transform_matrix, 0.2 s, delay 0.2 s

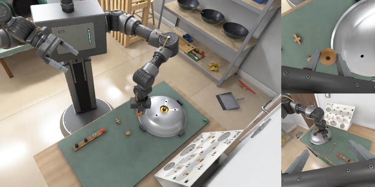R 399 -65 1321, 46 69 -56, 85 -53 4, 110. L 535 237 953, 0 0 -100, 34 94 0, 43. Base. Camera 1082 -99 1904, -55 33 -77, 40 91 10
right matrix: 0.264 0.847 0.461 0.399 0.492 -0.529 0.691 -0.065 0.830 0.044 -0.556 1.321; gripper: 0.110
left matrix: -0.942 0.336 -0.003 0.535 0.336 0.942 0.000 0.237 0.003 -0.001 -1.000 0.953; gripper: 0.043
base: 0.000 0.000 0.000

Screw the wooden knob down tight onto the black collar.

right matrix: 0.264 0.847 0.462 0.399 0.492 -0.530 0.691 -0.066 0.830 0.045 -0.556 1.321
left matrix: -0.999 0.048 -0.002 0.541 0.048 0.999 -0.003 0.294 0.001 -0.003 -1.000 0.971; gripper: 0.033
